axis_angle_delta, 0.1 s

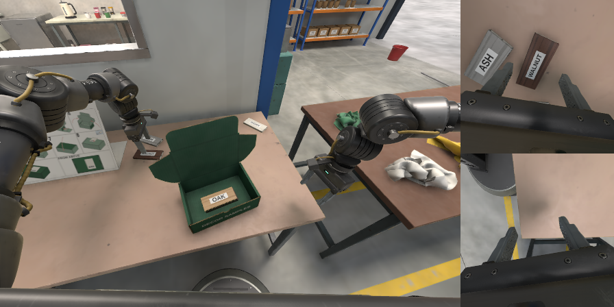R 406 -267 119, -9 19 -98, 91 40 0, 72. L 657 394 83, -1 -2 -100, -99 -14 1, 80. Base. Head 1 48. Camera 129 1 609, 67 1 -74, 2 -100 0

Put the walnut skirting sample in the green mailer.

right position: 0.0 0.0 0.0
left position: 0.2 1.2 -0.6; rotation: 0.05 -0.05 -1.00 10.0
base: 0.0 0.0 0.0
